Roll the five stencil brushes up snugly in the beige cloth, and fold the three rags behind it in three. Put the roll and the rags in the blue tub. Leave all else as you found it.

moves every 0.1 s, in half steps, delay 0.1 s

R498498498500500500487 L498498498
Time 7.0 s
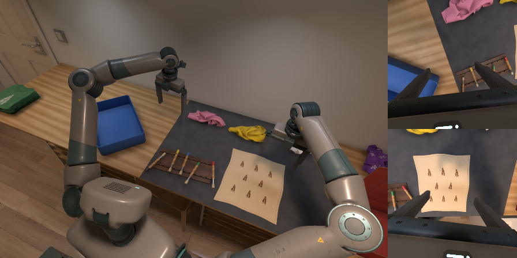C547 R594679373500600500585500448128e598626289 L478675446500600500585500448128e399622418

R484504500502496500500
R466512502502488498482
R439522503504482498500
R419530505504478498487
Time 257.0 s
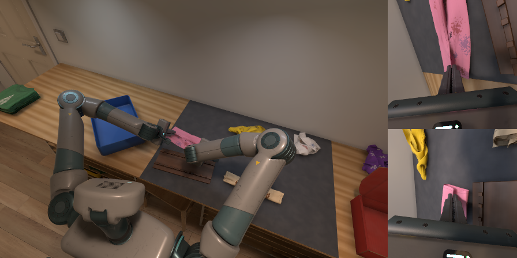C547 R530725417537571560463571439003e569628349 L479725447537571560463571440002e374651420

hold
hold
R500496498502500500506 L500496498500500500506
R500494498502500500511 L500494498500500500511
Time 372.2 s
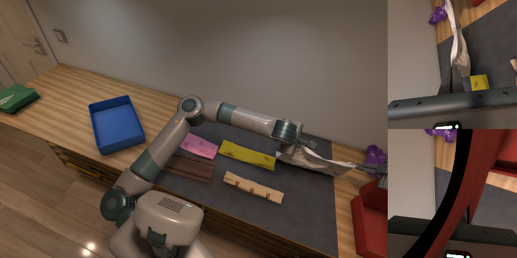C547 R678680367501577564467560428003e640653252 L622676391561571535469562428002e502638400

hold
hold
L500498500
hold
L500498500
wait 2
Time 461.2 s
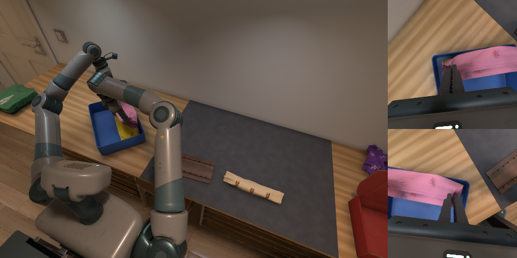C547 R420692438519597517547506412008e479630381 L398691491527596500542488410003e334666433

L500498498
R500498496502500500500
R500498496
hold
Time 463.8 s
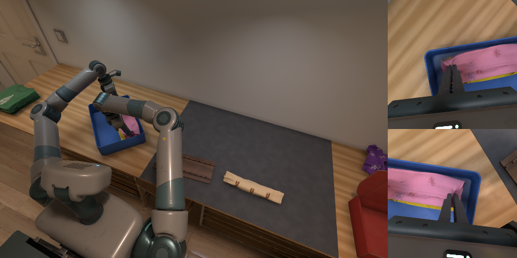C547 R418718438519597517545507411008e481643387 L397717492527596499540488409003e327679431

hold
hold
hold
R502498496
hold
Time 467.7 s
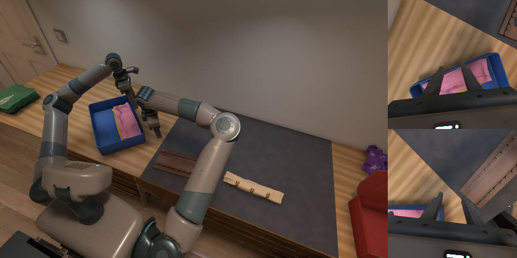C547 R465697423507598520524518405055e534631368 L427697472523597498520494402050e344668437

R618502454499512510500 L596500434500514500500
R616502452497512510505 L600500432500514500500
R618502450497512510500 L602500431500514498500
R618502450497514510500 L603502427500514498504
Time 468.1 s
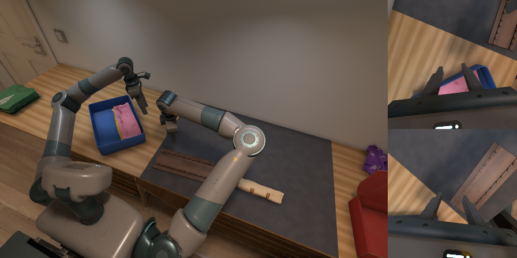C547 R484697417503598519516519403060e552634356 L442697462522597497512494401054e354667439

R618502450497514510500e590534409 L603502427500514498500e582492509
R616502448499514510505e583534406 L603502425500514500500
R616502448499514510500e579536402 L603502425500514500500
R616502448499514510500e573542403 L603502425500514498504
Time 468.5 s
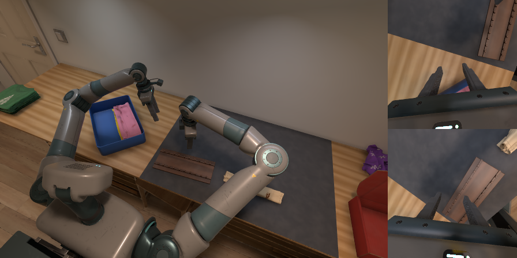C547 R503697409498598518507518402065e568639342 L459697451522597495505494400058e367665441

R616504448497514510500e567542401 L603504425500514498500
R614504448497512510505 L603504425500514498500
R613504446497512510500 L603504425500514500500
R613504446497512510500 L601504424502514500504
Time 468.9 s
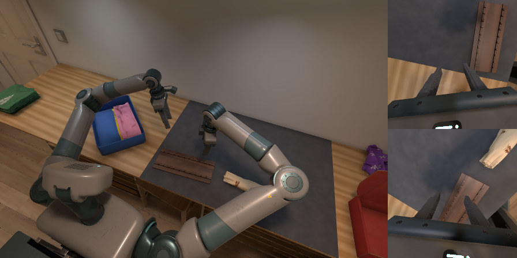C547 R522698402494598517499517402070e580646325 L476698439522597494497494400062e382664441

R611504446499514510500 L601504424502512498500
R609504443497514508504e534540407 L601504424500512498500
R607504441497514508500e526532410 L599504422500512498500
R605504437495512506500 L597506418500514498503
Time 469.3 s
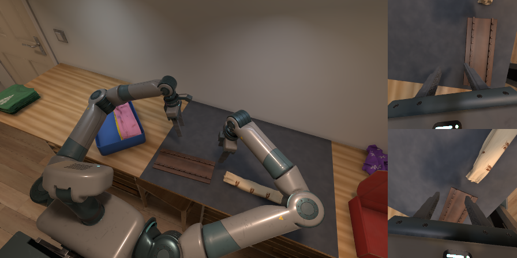C547 R541699393489598517491516402074e587654309 L493699427521597493490495401066e399663438

R608506433493512505500 L598508412502514496500
R608508431493512505504 L603508409502512496500e601494459
R610510430493514505500 L605508403502512496500e606492451
R612510428493514505500 L605508401502512496503e607492445
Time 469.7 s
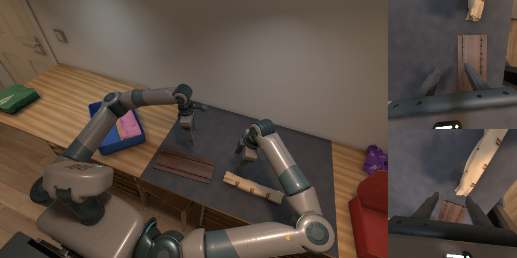C547 R559700383486598515484513402078e590659295 L510701414522597492482496402069e416662433

R610510428493512505500 L603510401502512496500
R608510429493512505504 L601512400502512496500
R604512433493512505500 L597512404500512496500
R601512437493512505500 L593512407500512496503
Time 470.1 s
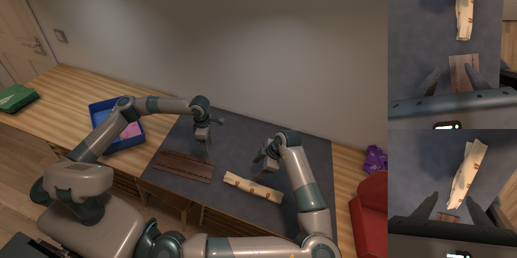C547 R577702372483598513476509403082e592665283 L527702398522597492475497403072e433661424

R593512440493512505500 L586512415500512496500
R587512443493514505504 L579514420502512496500
R576514450493514505500 L568516429502512496500e569502435
R563518457494512503500 L559518440502512496500
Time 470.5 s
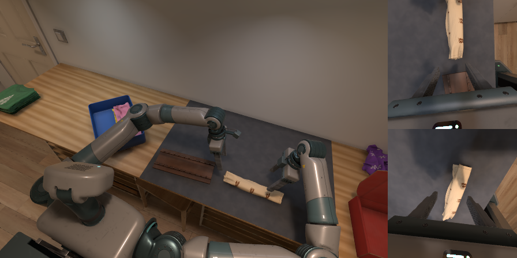C547 R593705362480597511469504405086e592668277 L542705384523597490469498405075e447662413

R543530471494510501500 L541530458502510496500
R526542481496508502500 L525542477502508498500
R515550490498508500500e499508488 L513552489502508498500
R507550495498506500500e499510488 L507550495
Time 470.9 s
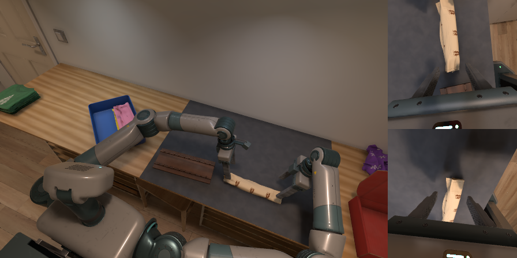C547 R602709357479597509463501407086e592671274 L550710377523597490463500407075e455663406

R502534498 L502536496
R498518498
hold
hold
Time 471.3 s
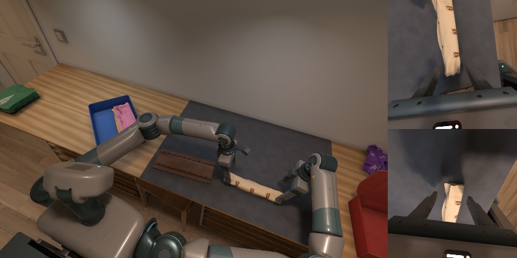C547 R603716356479597509461500408086e592672272 L552716376523597490461500408075e455667406

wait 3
L496498500
R494496501 L494498501
hold
L494498501
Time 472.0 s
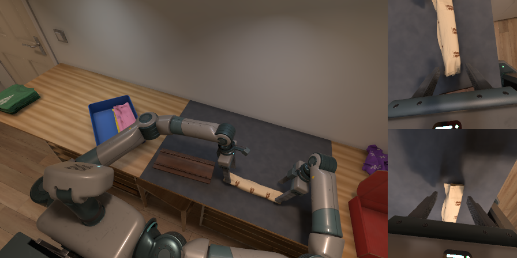C547 R603716356479597509461500408086e592672272 L552717376523597490461500408075e455668406

hold
R496498500
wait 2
R496506498 L498506498
R496520498 L498520500
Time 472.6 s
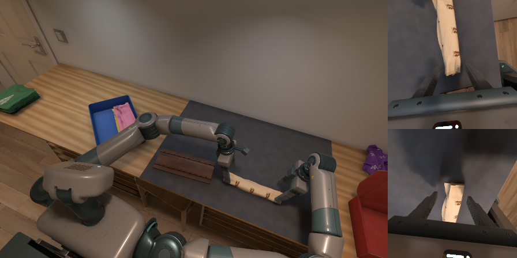C547 R603716356479597509461500408086e592672272 L551717376523597490461500408075e455668407

R496534496500502500500 L500534500498502500500
R496544496 L500542500
R496544496 L498542500
R496538496 L498536498
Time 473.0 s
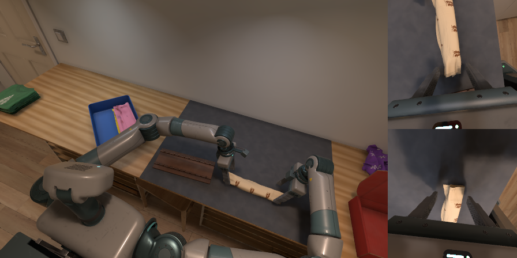C547 R603721356479597509460500408086e592674271 L552721377523597489460500408075e455671407

R496530498 L496530498
R496524498 L498524500
R498516500 L498516500
hold
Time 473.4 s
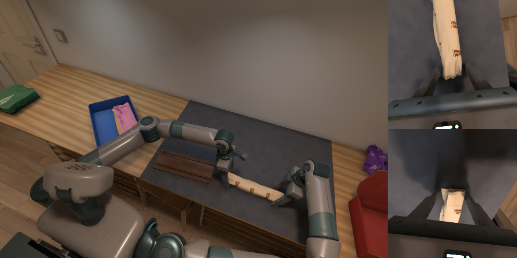C547 R603727356479597509460500408086e592675270 L552727376523597489460499408075e455675408

hold
hold
R496498498500500498490 L496498500500500498493
hold
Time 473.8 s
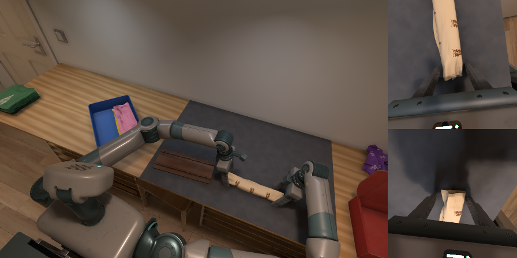C547 R603728356479597509460500408086e592676269 L552728377523597489460499408075e455676408

L496498500
hold
R498496500500500500490 L496498498500500500492
hold
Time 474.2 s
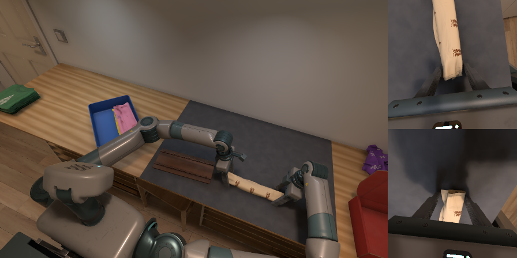C547 R603729356480598509460500408076e592676269 L552728377524596489460500408068e455676409

R496496498
R496498498502500500490 L498498498500500500492
hold
hold
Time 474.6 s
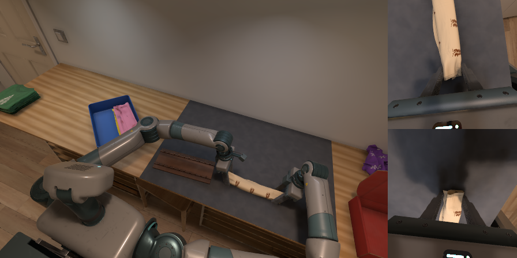C547 R602728356479597509460500408056e592676269 L552728377524597489460500408052e455676409

R498496498500500500500
R498496498500500500490 L496496500500500500492
hold
R496498500500500500491 L496496500500500500492
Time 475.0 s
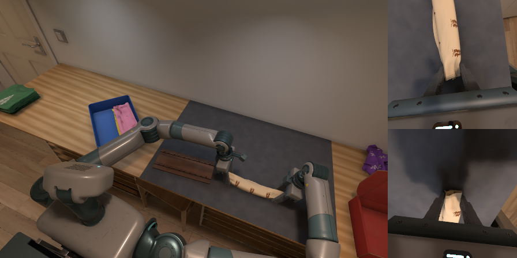C547 R603729355479597509460500408046e592676269 L552728376524597489460500408044e455676408

R496498498
R496498498500500500491 L498498500500500500492
hold
hold
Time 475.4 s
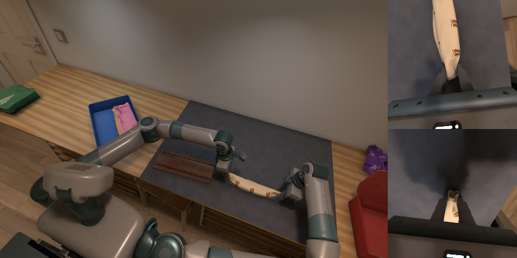C547 R602729355479597509460500408028e592676269 L552728377524597489460499408028e455676408

R496498498500500500492 L496498498500500500492
hold
R496498498500500500492 L496498498500500500492
hold
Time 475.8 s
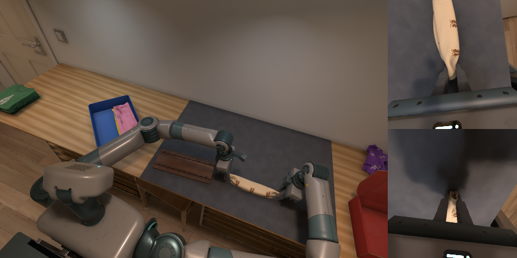C547 R602729355479597509460500408020e591676268 L552728376524597489460499408020e455676408

R498496498500500498494 L496498500500500500493
R498496498500500498494 L496498500502500500493
R498498498
hold
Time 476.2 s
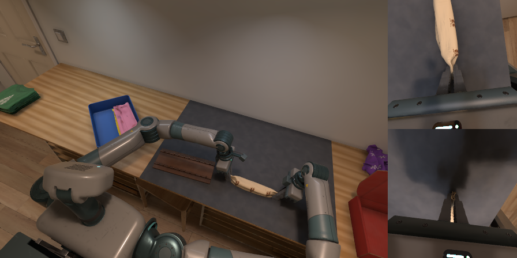C547 R602728355479597509460500408007e591676268 L552728376524597489460499408007e455676408

L496500500500500500500
hold
hold
hold
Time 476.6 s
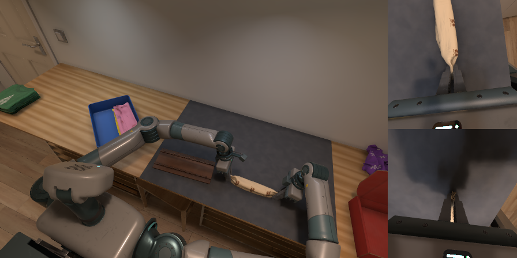C547 R602728355479597509460501408007e591676268 L552728376524597489460500408007e455676408

hold
hold
hold
hold
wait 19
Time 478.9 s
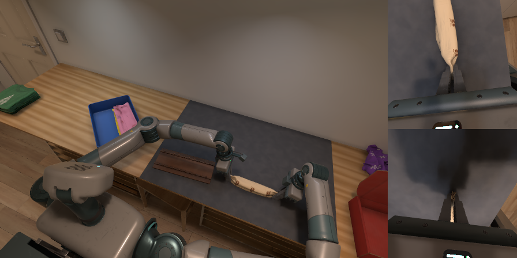C547 R602728355479597509460501408007e591676268 L552728376524597489460500408007e455676408

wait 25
R498490500 L496490502
R496480502 L496482504
R494468503 L493470505e500476496
R493460505 L491462507
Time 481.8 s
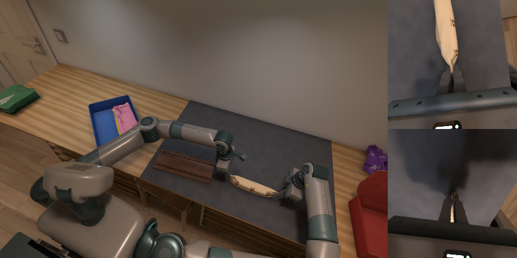C547 R602728355479597509460500408007e591676268 L552727376524597489460500408007e455675408

R493454507 L491454507
R493452507 L491452507
R493452507 L491452507
R493454507e502480520 L491454507
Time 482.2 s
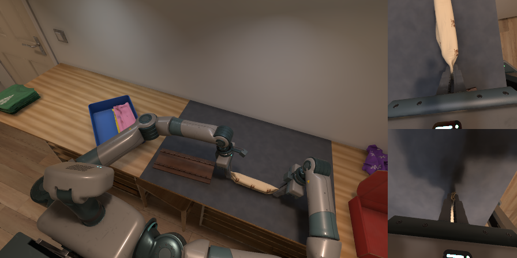C547 R601721356480597509460501408007e592675270 L551721378524597489460500408007e454671408

R493460507e502480520 L491460507
R493466505 L493466505
R494476501 L494478503
R496486500
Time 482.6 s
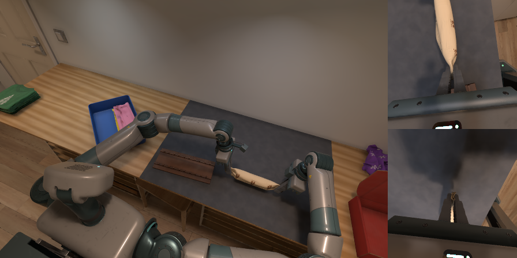C547 R601715358480597509460501408007e592672272 L550715379524597489460500408007e453667408

L496494500
hold
hold
R483490508500502500500 L483490510500502500500
R466484520500504500500 L469484525500504500500
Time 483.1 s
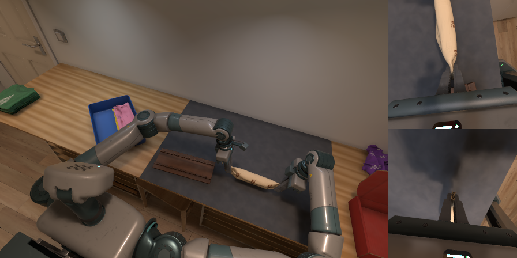C547 R600714358480597509460500408007e592671273 L550714379524597489460500408007e453666408

R448474533500506500500 L451476541500506500500
R433468543500506500500 L438470552500506500500
R424464548500506500500 L427464560500506500500
R416462553500506500500 L420462566500506500500
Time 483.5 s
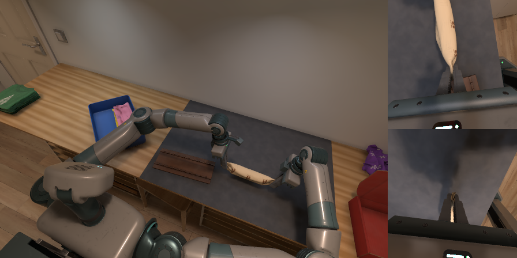C547 R594711362480597510458500409007e592670276 L544711385523597489458500409007e448666414

R409460557500506500500e498468552 L416462569500508500500e428488554
R407460558500508500500e498464556 L414462571500508500500e422488552
R405464558e496464558 L412464571500508500500
R407468556500506500500 L412468569
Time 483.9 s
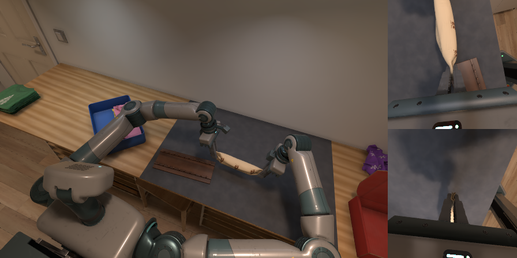C547 R580705371480598510455500411007e592665283 L531705396524596488455500411007e436664423

R406474554500508500500 L412474567500508502500
R406478550500510502500 L413480563500510502500
R402482548502510502500 L411484563500510502500
R400484547502510502500e487470561 L409486562500510500500
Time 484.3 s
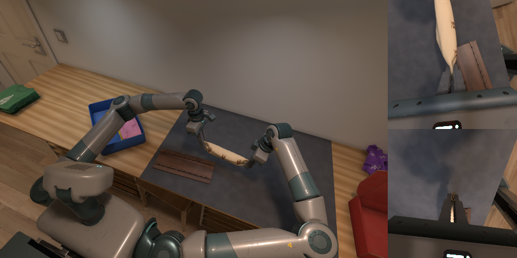C547 R566701380481598511451500413007e591660293 L518701407523596487451500413007e423663430

R398486547500510500500 L407486562500510500500
R396486547500510500500 L407486562500512500500e420502530
R397488545500512500500 L406488564502512500500
R397488545502512500500 L406488564502512500500
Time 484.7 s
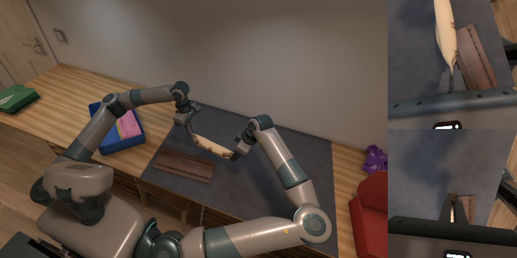C547 R550699388481598512446500416007e589655302 L503699417522596485446500416007e409665436

R395488543502512500500 L407490562500510502500
R393488543502510500500e470464573 L407490562500510502500
R393490543500510502500 L405490562500510502500
R393490545500510502500 L405490562500512500500e418494511
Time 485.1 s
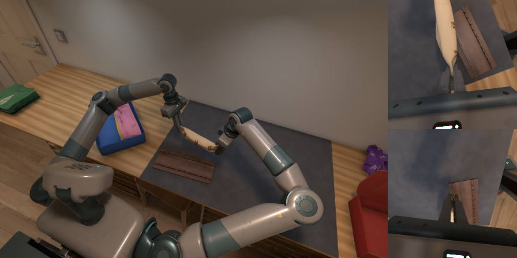C547 R533697395483598513441501419007e585650314 L489697427521597484441500419007e396666439

R393492543500510500500 L405492560500512500500e413482507
R391492542502512500500 L405494560500512500500
R389494538502512500500 L403494556500512500500
R387496536502512500500e447466579 L404496554500512500500e419496501
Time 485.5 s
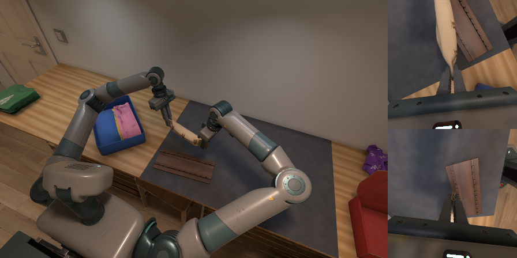C547 R516696402483598514436500423007e578644326 L474696437520596483436500423007e382664441

R385498536500512500500e441464580 L402498552502512500500e418488497
R384498534500514500500e435464579 L400498549502512502500e420488495
R382498531500514502500e431466577 L400498547502514502500e426498494
R382498529502514502500 L400496545500514500500e427492490
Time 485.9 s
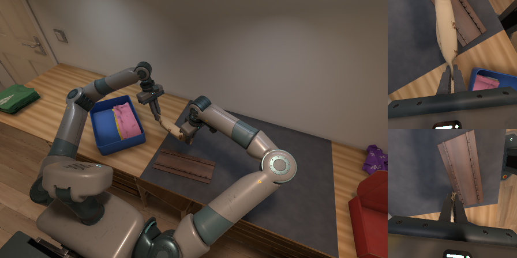C547 R498696408484598515431500428007e569638339 L458696446519597482431500428007e368663441

R382498527502514502500 L402498546500514500500e429492488
R383498525502514500500 L401498544500514500500e429494486
R381498525500512500500 L401498544500514500500e437496487
R381498525500512500500 L401498544500512502500e439486483
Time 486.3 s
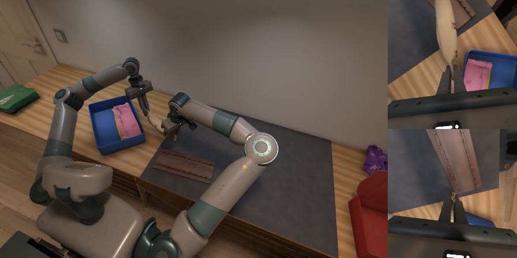C547 R479696413485597517425500433007e556631350 L442696454518596480425500433007e356662439

R383498525500514500500 L403498542500512502500e442488482
R385498524502514502500 L403498542502512500500e442482480
R385498522502514502500 L405496540502514500500e448484480
R387498522502512502500 L405496538502514500500e454490483
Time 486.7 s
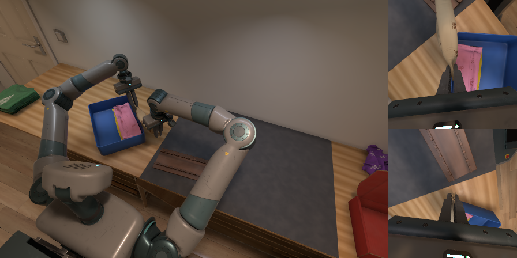C547 R459696418487598517421500439007e540626361 L426696461516596479421500439007e346660436

R387500520500512500500 L406498536500512500500e456494483
R387502522502510500500 L406502534500510502500e456488479
R385502522502510500500 L404502534502510502500e456492479
R383504519502510500500 L400504531502510502500e458498481
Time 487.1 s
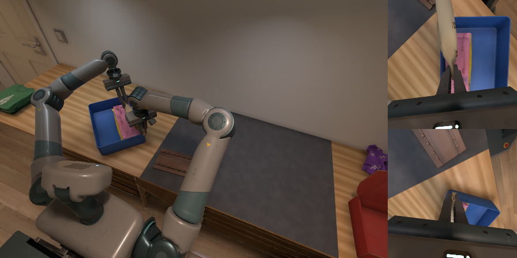C547 R441696422488598518417500444007e523623369 L411696467515596478417500444007e337658432

R383504519502510502500 L400504531502510500500e458496479
R383506519500508502500 L398506529500510500500e460496480
R385508520500508502500 L400506529500510500500e466498482
R389508518502508500500 L407506526502510502500e470496483
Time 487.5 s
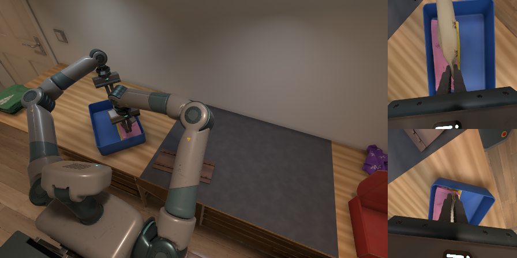C547 R422697425489598519414500449007e505623374 L394698473513596477414500449007e329657428

R398506515502510500500 L413506525502508502500e474492483
R406504514502510500500 L419504521502508502500e479494488
R420504511502510500500 L430502518500508500500e485498490
R435504509502508500500e430528515 L442502516500510500500
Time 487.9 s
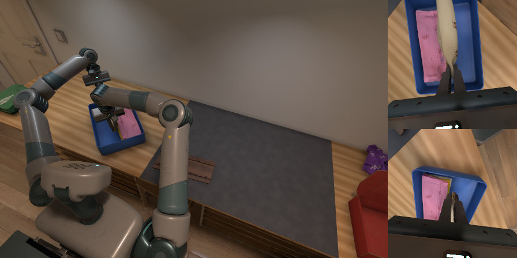C547 R404699428490598520412500453007e487625378 L379699477512597477412500453007e324656425

R457502505 L463502510
hold
hold
hold
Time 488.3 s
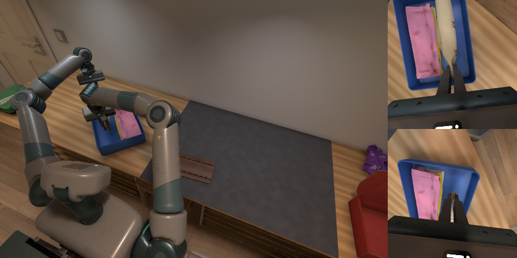C547 R395700430491597520410501456007e479628379 L372700480511596476410500457007e323656424

L500496496
hold
hold
hold
R505498494 L505496494
